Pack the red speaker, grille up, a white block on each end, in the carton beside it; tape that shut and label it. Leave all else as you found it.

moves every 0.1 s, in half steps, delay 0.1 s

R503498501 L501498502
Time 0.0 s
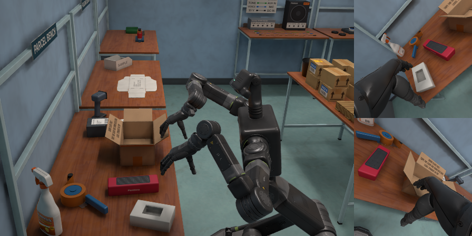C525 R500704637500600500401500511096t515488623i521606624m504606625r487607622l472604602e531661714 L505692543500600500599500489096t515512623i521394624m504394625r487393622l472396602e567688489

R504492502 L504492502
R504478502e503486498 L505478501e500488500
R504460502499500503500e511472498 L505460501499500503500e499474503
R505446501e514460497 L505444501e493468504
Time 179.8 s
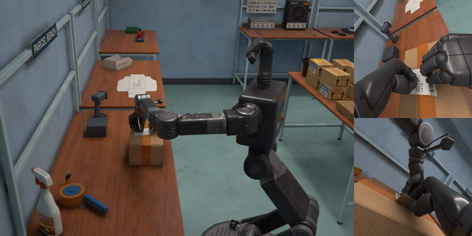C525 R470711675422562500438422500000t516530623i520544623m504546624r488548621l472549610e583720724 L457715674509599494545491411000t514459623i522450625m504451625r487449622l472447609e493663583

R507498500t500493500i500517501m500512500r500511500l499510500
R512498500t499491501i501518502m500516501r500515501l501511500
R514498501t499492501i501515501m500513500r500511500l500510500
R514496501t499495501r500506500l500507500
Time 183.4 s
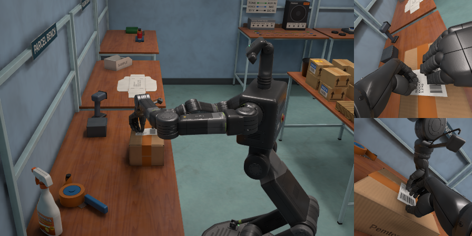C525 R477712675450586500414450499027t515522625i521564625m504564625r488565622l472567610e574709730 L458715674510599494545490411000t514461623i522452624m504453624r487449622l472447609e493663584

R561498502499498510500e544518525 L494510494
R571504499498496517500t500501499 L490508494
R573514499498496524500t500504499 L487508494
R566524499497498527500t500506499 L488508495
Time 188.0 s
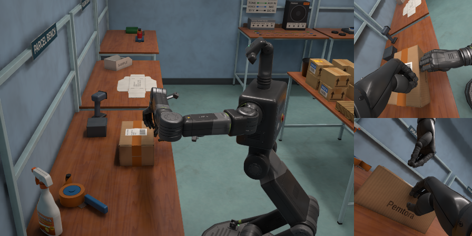C525 R480726674421562497439421498020t515529624i521564625m504565626r488565622l472567610e595726724 L477702659509599492545489411000t514458624i521449626m504450625r487449622l472447609e496654564

R564484528499504494500t500484500i500516500m500517499r500515500l500515500e540488546 L499456422511480512500t499528501i502474501m500471501r500473501l499475501
R573466555499506487500t500486500i500514500r500513500l500514499e543470570 L501454398513474515500t500530500i499474500m500470500r500471500l501473499
R572452581499508482500m500506500r500509500e539450588 L500458383514470517500t501520499i499481498l503485499
R571444595497510479500e539436595 L498460379514470517500r500491499l502490498
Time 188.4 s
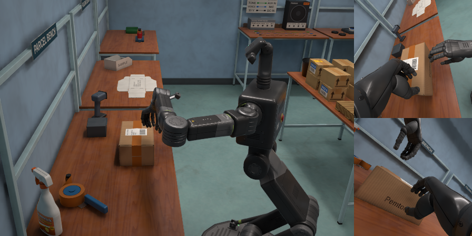C525 R490723679424565498435424500052t515514624i521580626m504582625r488580622l472582610e602724732 L476695647503600500555498417042t513482625i523426627m504425626r487425623l471423611e502653549

R569442604498510476500t500498500l500501500e541424596 L498462379514470517500r500497499
R570440605498510476500e546414591 L498462379514470517500
R570440605498510476500e554404586 L498460379514468517500t501500500l500499500
R570440603498512476500e560398576 L498462379514470517500
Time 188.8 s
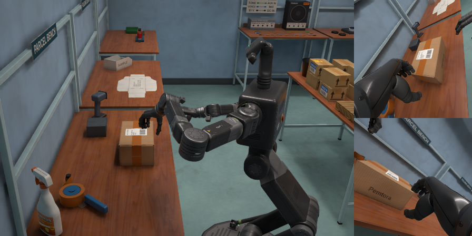C525 R504713699434575501425434506059t515510624i521583625m504584625r488584622l472586609e610710751 L474688623490599510571514431059t514491624i521417625m504416625r487416621l472413609e519654527

R568440602498512476500e567390568 L499470406512476514500
R568442602498510476500 L499484450
R568442606497510474500 L498494489501496502500
R565442606497510474500
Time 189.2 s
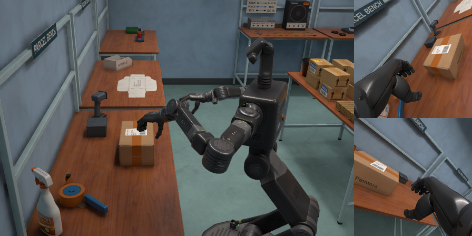C525 R518701718447585505416447512059t515510624i521583625m504584625r488584622l472586609e624688764 L474682604479596516579526445059t515491624i521417625m504416625r487416621l472413609e537656514

R565442606498512476500 L498500504
R567442605498512476500
R568442602496510477500
R567442600496510477500
